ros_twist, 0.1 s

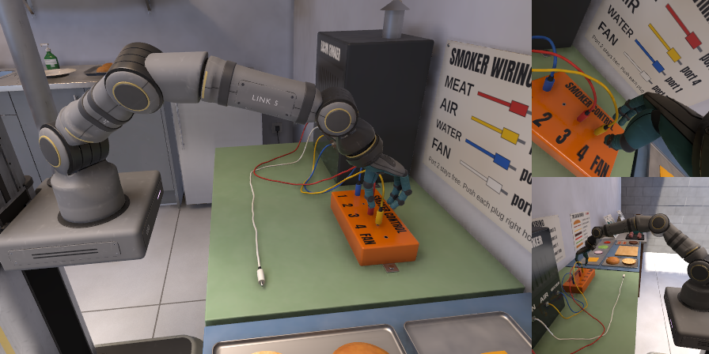R 653 -167 104, 1 1 -100, 100 -2 1, 26, tips 13 20 105, 20 58 106, 5 59 106. Base. Camera 378 -700 456, 9 88 -46, 99 -11 -3

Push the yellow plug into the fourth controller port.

twist: {linear: {x: 0.013, y: 0.006, z: -0.019}, angular: {x: 0.00, y: 0.00, z: 0.00}}
gripper: {position: 0.026}
thumb: {thumb_x: 0.000, thumb_y: 0.000, thumb_z: 0.000}
index: {index_x: 0.000, index_y: 0.000, index_z: 0.000}
middle: {middle_x: 0.000, middle_y: 0.000, middle_z: 0.000}
cmd_vel: {linear: {x: 0.000, y: 0.000}, angular: {z: 0.00}}
